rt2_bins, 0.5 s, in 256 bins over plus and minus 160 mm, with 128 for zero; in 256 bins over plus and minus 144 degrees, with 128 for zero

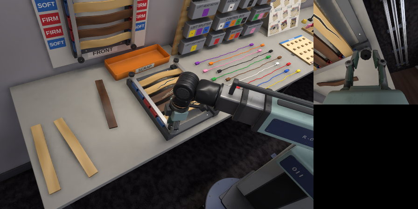R 354 -443 845, 0 0 -100, 39 92 0, 39. Base. Camera 726 -148 1517, -43 -47 -77, -84 53 14

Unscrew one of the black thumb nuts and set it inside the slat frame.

0 128 128 128 128 128 155 255 128 128 128
